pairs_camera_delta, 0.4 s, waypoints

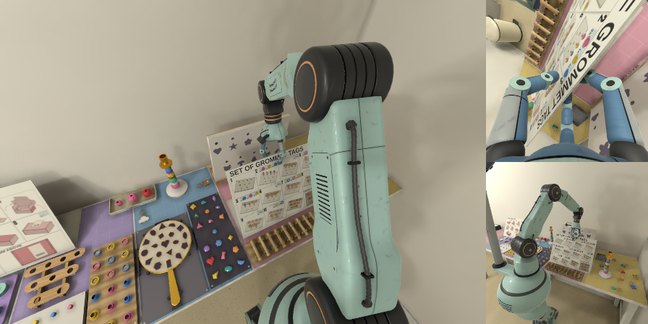R 128 -12 713, 15 87 47, -40 -39 83, 27, tips 0 -22 147, 18 11 146, -18 11 146. Base. Head -25 47. Camera 1562, 0 -68 -73

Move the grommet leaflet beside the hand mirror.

position x=+0 y=+0 z=+0 rotation rx=-0.2 ry=+0.0 rz=-0.2 grip=-14 thumb thumb_x=+0 thumb_y=+9 thumb_z=+0 index index_x=-7 index_y=-4 index_z=+1 middle middle_x=+7 middle_y=-4 middle_z=+1 | base forward=+0 left=+0 turn_left=+0.0 | head pan=+0.4 tilt=-0.1
